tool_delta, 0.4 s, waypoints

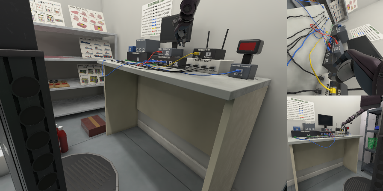R 199 -55 749, 39 87 29, -34 -16 93, 11, tips 13 23 104, 13 56 105, 6 36 62, -9 34 55, -18 33 50. Base. Camera 939, 2 31 95, 100 -6 0

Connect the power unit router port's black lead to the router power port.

R500501500500500500499t500500500i500500500m500500499l501500499 B500500500
